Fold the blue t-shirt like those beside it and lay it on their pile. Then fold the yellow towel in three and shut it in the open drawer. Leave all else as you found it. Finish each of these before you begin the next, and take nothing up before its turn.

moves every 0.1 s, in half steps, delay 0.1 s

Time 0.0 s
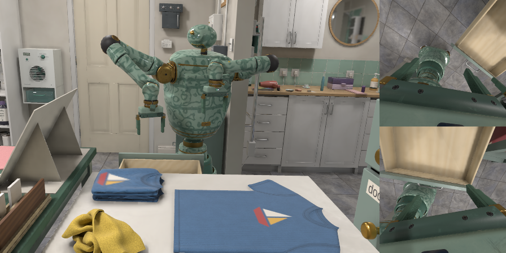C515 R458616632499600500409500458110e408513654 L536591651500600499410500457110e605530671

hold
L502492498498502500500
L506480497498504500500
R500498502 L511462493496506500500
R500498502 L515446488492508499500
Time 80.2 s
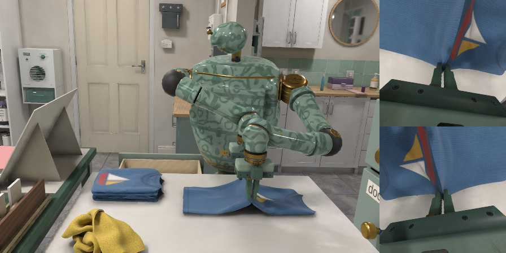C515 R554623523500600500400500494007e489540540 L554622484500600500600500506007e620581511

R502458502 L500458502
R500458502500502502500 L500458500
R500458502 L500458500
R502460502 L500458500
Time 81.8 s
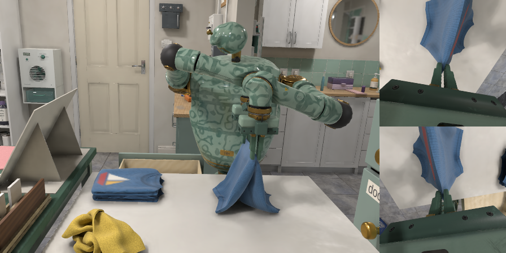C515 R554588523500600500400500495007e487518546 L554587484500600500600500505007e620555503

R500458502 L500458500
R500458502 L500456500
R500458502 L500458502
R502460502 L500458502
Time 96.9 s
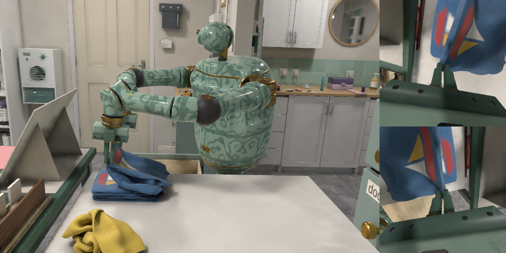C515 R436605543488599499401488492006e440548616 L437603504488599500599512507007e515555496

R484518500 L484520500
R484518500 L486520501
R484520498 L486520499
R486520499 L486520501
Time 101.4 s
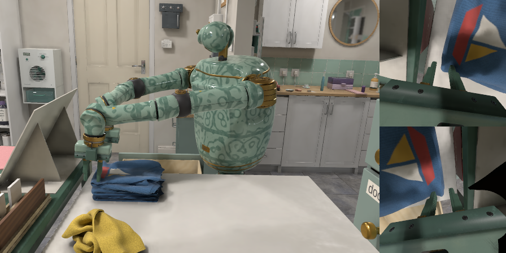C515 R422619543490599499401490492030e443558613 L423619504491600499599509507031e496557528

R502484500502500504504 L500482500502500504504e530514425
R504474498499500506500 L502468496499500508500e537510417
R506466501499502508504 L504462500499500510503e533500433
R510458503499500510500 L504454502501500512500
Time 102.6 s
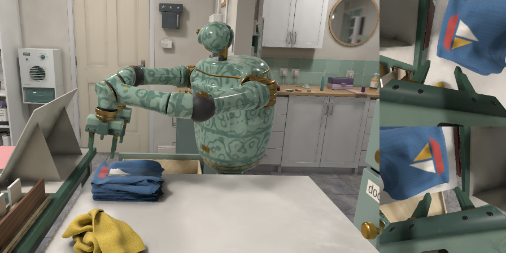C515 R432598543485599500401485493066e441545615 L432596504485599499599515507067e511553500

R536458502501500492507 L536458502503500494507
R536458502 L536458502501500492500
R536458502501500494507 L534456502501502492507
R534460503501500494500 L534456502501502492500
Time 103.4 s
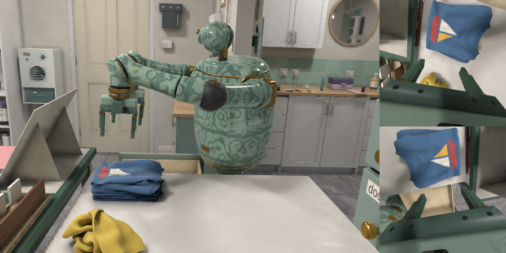C515 R446581543494600500400494493088e443533615 L446579504493600500600507507086e518543493

R514482501 L514482501500500496500
R508490501500500498500 L510490501
L504496500500500498503
L502498500500500500500
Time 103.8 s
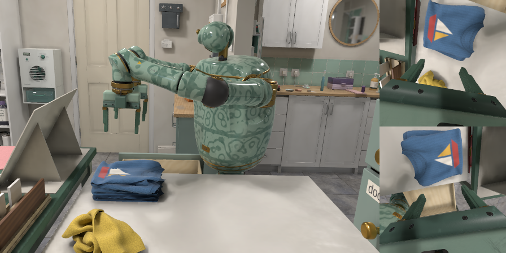C515 R448578543495600500400495493088e444530614 L448576504495600500600505507086e520540492

hold
hold
hold
R506506505500500500497 L504508498500500500496
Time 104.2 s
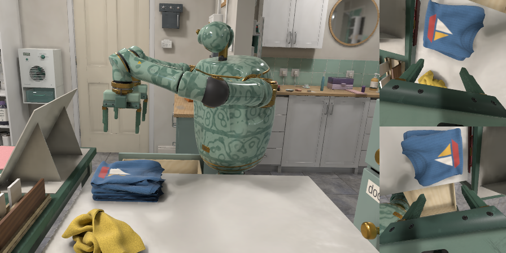C515 R448578543495600500400495493088e444530614 L448576504495600500600505507089e520539492

R509516509500500500490 L511516493500500500490
R515528514 L517528488500500498500
R520536518500500498492 L522536482500500498491
R526546521e484532514 L526544481
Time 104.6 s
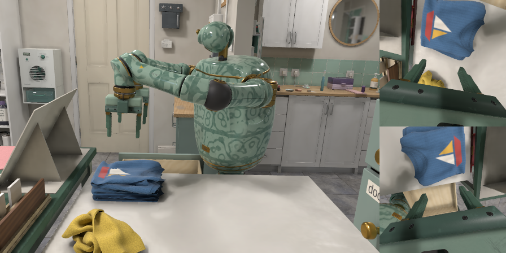C515 R450582545495600500400495493070e443531616 L451581503496600500600504507070e522542490

R528552525500502498491e484536516 L531550477500502498491
R530552525 L533554475
R530552525500500498491 L535554475500500498492
R532554525500500496500 L535554477500500498500
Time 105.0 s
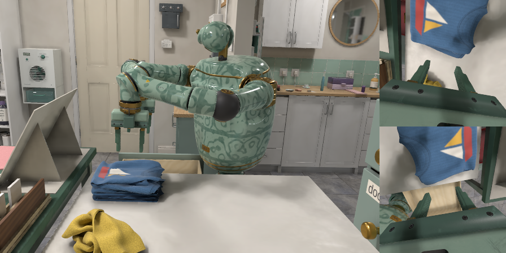C515 R457594551497600500400497494052e439540620 L458593497497600500600503506053e530550484

R530554525500502496491 L533552475500502496491
R527554527 L531552475
R529554527500500498492 L531554475498500498491
R528554523500500498500 L530554479498500498500
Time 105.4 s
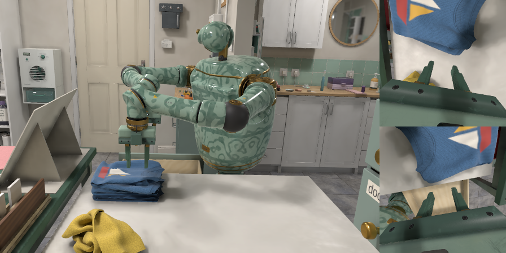C515 R462604556498600500400498494035e437545622 L463603492499600500600501505035e534555482

R524556521 L528558481500500498500
R517556514 L519560488
R509554509500500498500 L511562495
R504548502e502544504 L504558498
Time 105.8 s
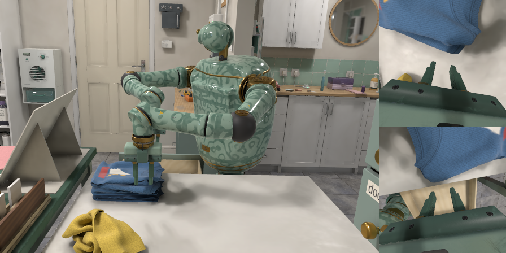C515 R467616559499600501400499495035e437552624 L468616489500600500600500505035e540562480

R500542500 L502552500
R500532500 L500540502
R500522500 L500526500
L502512500
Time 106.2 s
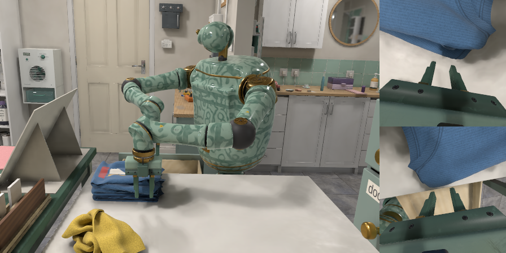C515 R467625559500600501400500495035e437560624 L468626489500600500600500506035e540568481

R502504502
hold
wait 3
R500498498 L500498504
R500498496 L499498506
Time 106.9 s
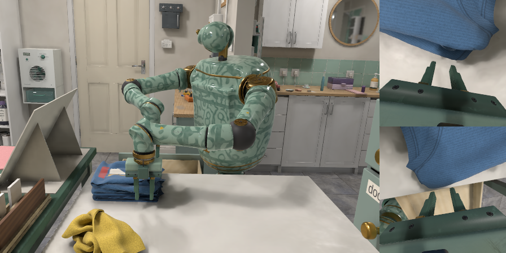C515 R467626560500600501400500495035e437561624 L468627489500600500600500505035e541569482

R503498494498500500500 L499498508
R503500494 L501498510
R501500494 L501498514
R501500492 L500498516
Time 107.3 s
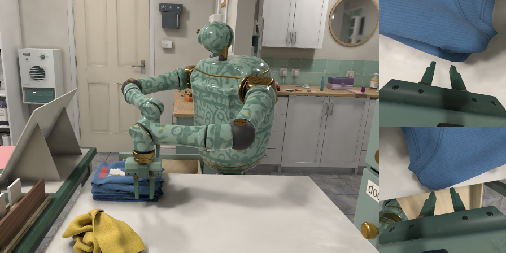C515 R467626558500600500400500495035e438561623 L468627490500600500600500505035e540569482

R501500490 L500498516
R501500490 L501498514
R501500490 L501498514
R501500490 L500496516
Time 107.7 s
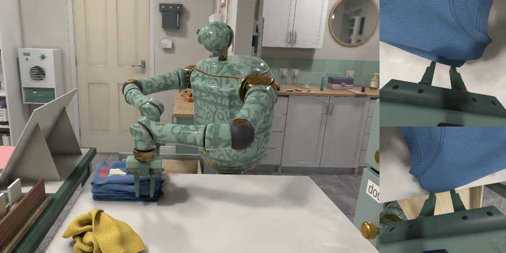C515 R467626556500600500400500495035e439561622 L468626493500600500600500505035e540569482

R501500490 L500496516
R501500490 L501496514
R501502488 L501496514
R501502486 L500494516
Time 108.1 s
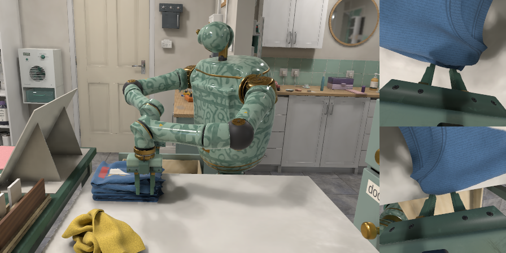C515 R467626554500600500400500495035e439561620 L468626496500600500600500506035e539569482

R501502486 L500494516
R501502488 L501494514
R501502490 L501494512
R503500490 L501496512
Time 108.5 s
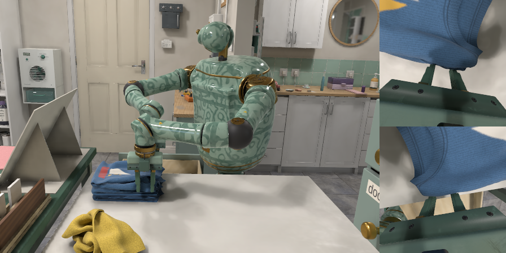C515 R467627551500600500400500495035e441562618 L468625499500600500600500506035e539569482

R501500492 L499496510
R500500496 L499496508
hold
hold
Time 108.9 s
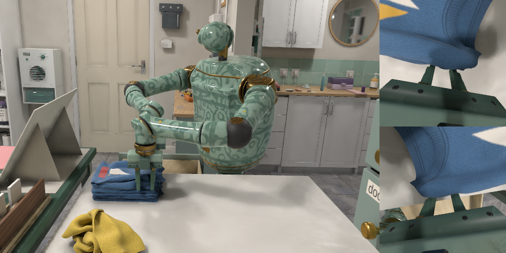C515 R467627550500600500400500495035e442562616 L468624501500600500600500505035e538568483

hold
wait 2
R501498506 L501498492
R501496512 L502498484
R500494522 L503496472500500498500
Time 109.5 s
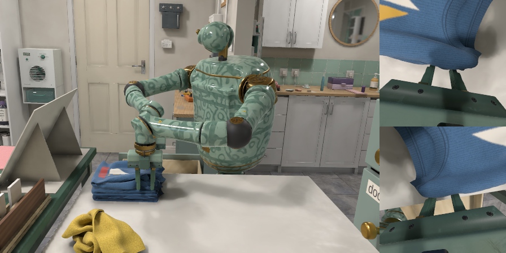C515 R467627550500600500400500495035e441562617 L468624501500600500600500505035e538568483

R499490528 L504492464
R501482530 L502482462
R501470526 L503470466498500500500
R500458516 L502458476
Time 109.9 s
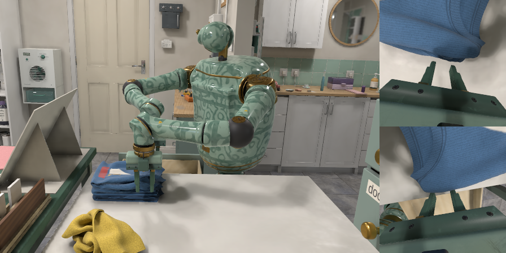C515 R467625555500600500400500495035e439560621 L468623494501600501600499506035e539567482

R501448506 L499450488
R502444502 L499448494
R500444500500500500512 L498448498500500500512
R494446495 L494446501
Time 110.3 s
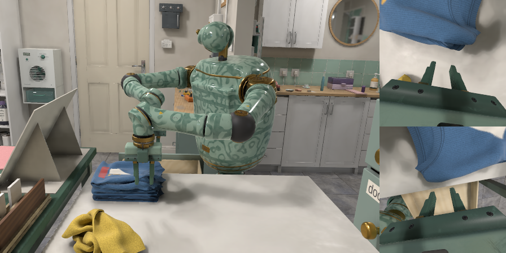C515 R467615557500600499400500495035e437553622 L468613490501600500600499505035e539562480

R491448491500500500514 L489448505500500500523
R489448489e503472494 L487448509
R487448489502500500512 L487448511500500500512
R487448487 L485448510
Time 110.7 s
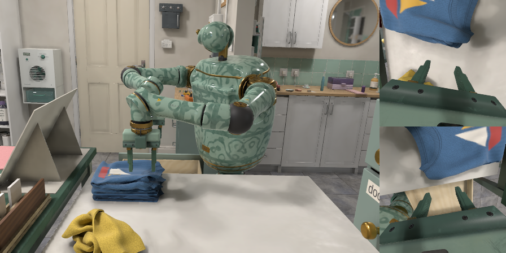C515 R465604555500600499400500495059e437546622 L466602491500600500600500506059e537556480

R487448487500500500512 L485448510500500500513
R487448487 L485448510
R487448487500500500513 L485448510500500500512
R487450487 L485450510
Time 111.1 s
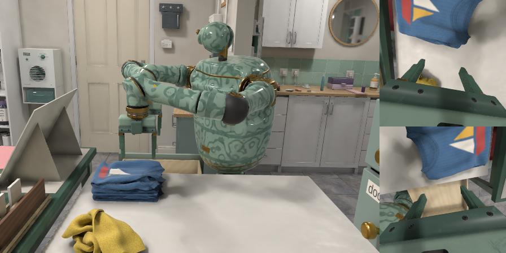C515 R462593552500600500400500495083e439538621 L463591493500600500600500506084e533549482

R487450487500500500509 L487450509500500500509
R489454489 L487454509
R491458491500500502504 L487458509500500500505
R493468493 L491468507
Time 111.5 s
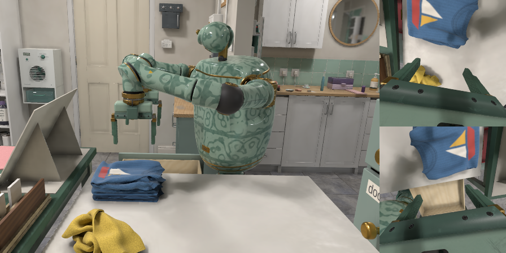C515 R459583549500600500400500494105e441532619 L460581495500600500600500505105e529542484

R495478493500500500500 L495478506
R498490498 L498488502
hold
hold
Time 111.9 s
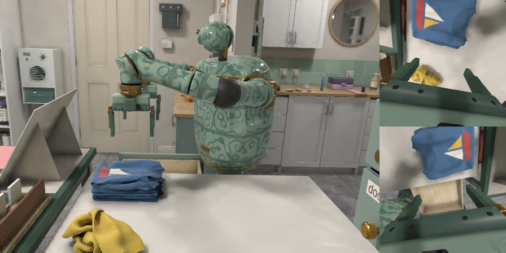C515 R458578548500600500400500494109e442529618 L458576496501600500600499506110e528539486

hold
hold
R502506498500500500497 L504508504500500500496
R504516498500500500488 L505518509500500500488
R506530497 L507530513
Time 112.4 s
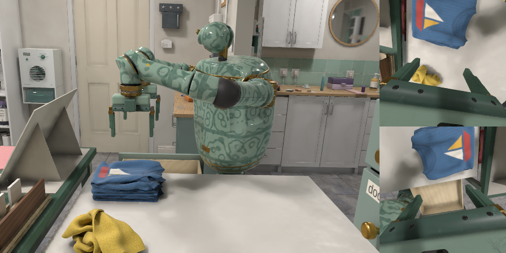C515 R458579548500600500400500494098e442529618 L459577496501600500600499506098e528539486

R509540495500500500490 L508538517500500500489
R511548493 L512546519
R513552491500500500489e499542488 L514554522500500500490
R513556491 L514556524
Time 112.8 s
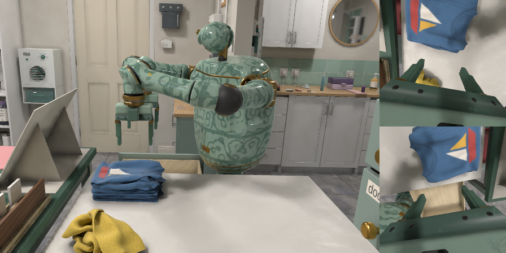C515 R460588547500600500400500495077e442534616 L460586500501600500600499505077e529544485

R513556491500500500489 L511556525500500500489
R513556493 L511556525
R513556493498500500492 L514556524500500502491
R511558493 L514558522
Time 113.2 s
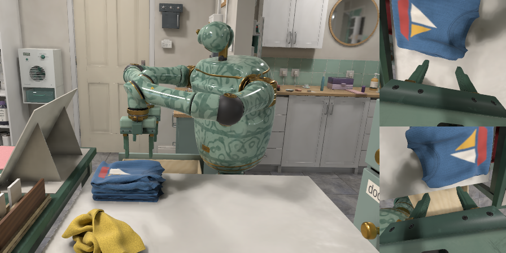C515 R462600545500600500400500495057e442543614 L463598505501600500600499506057e531551484

R511556493 L510558519
R507552495 L507554513
R502546498 L503546506
R500536500 L502534502
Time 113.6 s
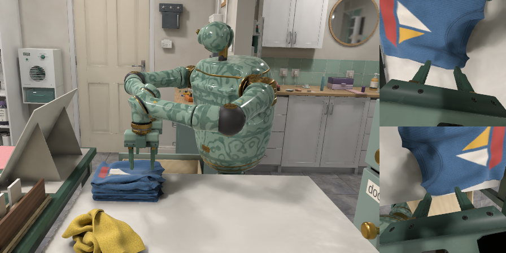C515 R464612544500600500400500494057e443551612 L464610508500600500600500506057e532558483

R500524502 L502524500
R500512502 L502512500
L500504500
hold
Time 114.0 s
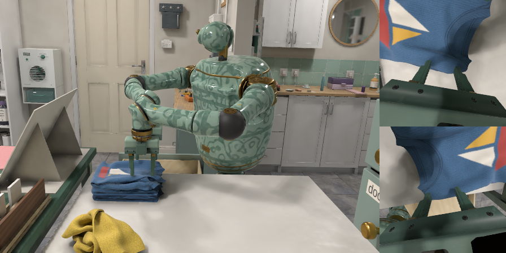C515 R464616544500600500400500495057e443555612 L464615508500600500600500505057e533562484

R502498500
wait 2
R500500500
R500502500 L502502500
R500506500 L502506500
R502510500 L502508502
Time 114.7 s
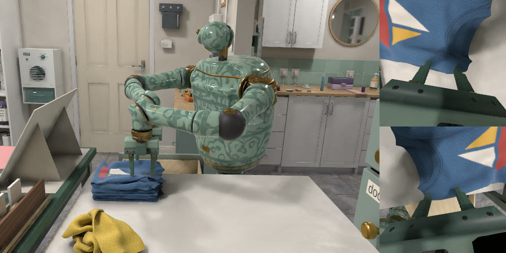C515 R464617544500600500400500495057e443555612 L464615508500600500600500505057e532562484

R502510500 L500510502
R500510502 L500510500
R500510502 L500510500
R500512502 L502510502
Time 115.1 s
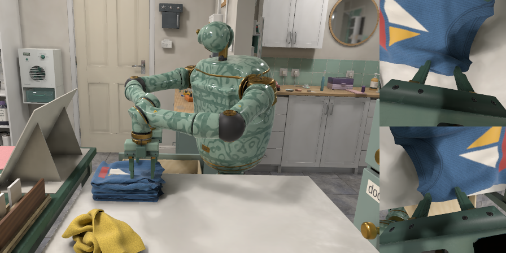C515 R464619544500600500400500495057e443556612 L464618508500600500600500505057e533563484

R500512500 L502510502
R502510500 L500510500
R502510500 L500510500
R500510500 L502510500
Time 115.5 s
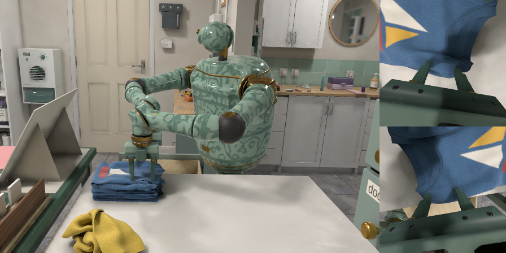C515 R464622544500600500400500495057e443558612 L464620508500600500600500505057e533565484

R500512500 L502510500
R500512500 L500512500
R500510500 L500512500502500500500
R500510500 L500512502
